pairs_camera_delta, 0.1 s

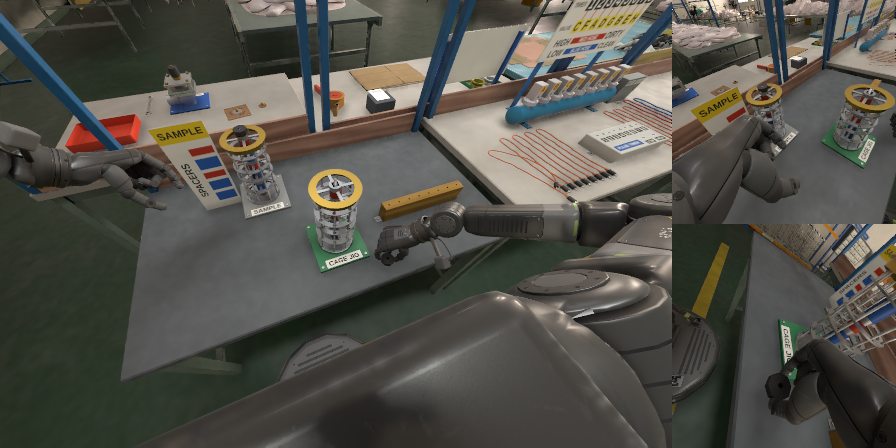R 156 102 679, -1 57 82, -99 -10 7, 21, tips 15 20 125, 15 70 126, 6 43 69, -10 41 61, -21 40 55. L -346 -62 462, 49 56 67, -16 81 -56, 28, tips 15 -17 124, 15 -77 125, 6 -44 74, -10 -40 66, -22 -39 60. Base. Head -21 54. Camera 686, 0 -57 -82

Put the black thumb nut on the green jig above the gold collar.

R: position x=-9 y=-35 z=-38 rotation rx=+0.0 ry=-4.3 rz=-6.1 grip=-15 thumb thumb_x=+0 thumb_y=+6 thumb_z=-1 index index_x=+0 index_y=-6 index_z=-1 middle middle_x=+0 middle_y=+0 middle_z=+0 ring ring_x=+0 ring_y=+0 ring_z=+0 little little_x=+0 little_y=+0 little_z=+0 | L: position x=+0 y=+0 z=+0 grip=+1 thumb thumb_x=+0 thumb_y=+0 thumb_z=+0 index index_x=+0 index_y=+0 index_z=+0 middle middle_x=+0 middle_y=+0 middle_z=+0 ring ring_x=+0 ring_y=+0 ring_z=-1 little little_x=+0 little_y=+0 little_z=+0 | base forward=+0 left=+0 turn_left=+0.0
